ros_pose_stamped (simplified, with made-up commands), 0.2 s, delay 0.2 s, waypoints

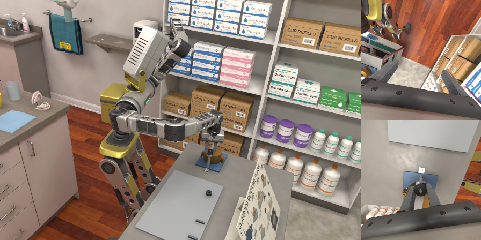R 478 -64 114, 0 0 -100, -98 -17 0, 29. L 131 465 402, 0 0 -100, 0 100 0, 110. Base. Camera 540 -1333 1052, -16 84 -52, 97 22 7
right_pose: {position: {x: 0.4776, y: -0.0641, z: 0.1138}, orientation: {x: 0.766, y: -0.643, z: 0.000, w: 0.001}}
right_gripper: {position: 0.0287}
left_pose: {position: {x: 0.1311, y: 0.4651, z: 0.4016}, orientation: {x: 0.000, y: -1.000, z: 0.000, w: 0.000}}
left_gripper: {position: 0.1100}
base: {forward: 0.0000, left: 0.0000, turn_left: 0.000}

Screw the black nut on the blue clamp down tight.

right_pose: {position: {x: 0.4770, y: -0.0635, z: 0.1145}, orientation: {x: 0.622, y: -0.783, z: 0.000, w: 0.001}}
right_gripper: {position: 0.0387}
left_pose: {position: {x: 0.1310, y: 0.4651, z: 0.4016}, orientation: {x: 0.000, y: -1.000, z: 0.000, w: 0.000}}
